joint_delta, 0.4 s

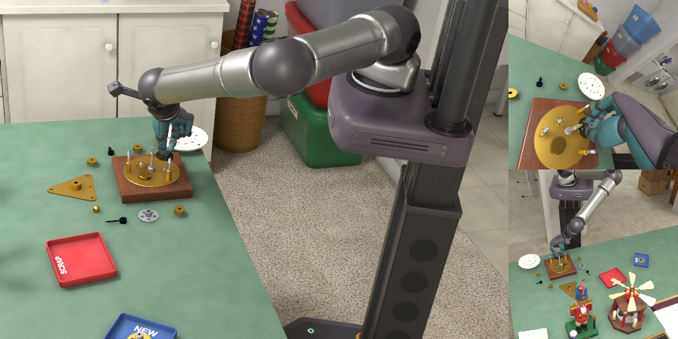R joints -55 85 -62 95 45 50 86, 499 -18 90, 0 0 -100, -16 -99 0, 4, tips 15 36 124, 24 54 125, 6 56 125, -10 40 62, -21 40 55. Torso joints 841. Base. Camera 260 1416 977, 2 -84 -54, -99 -9 11

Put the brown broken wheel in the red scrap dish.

R487462469521478524483496t501510497i499496498m500495497r500501496l500501497 T504
